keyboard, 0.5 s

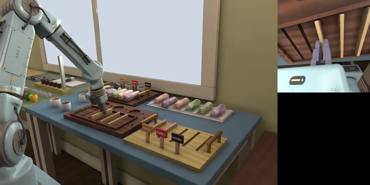R -174 369 953, 13 98 17, 79 0 -62, 7. Base. Camera 415, -1 29 96, 100 5 0

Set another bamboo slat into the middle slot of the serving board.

> f9 i2 l2 x7
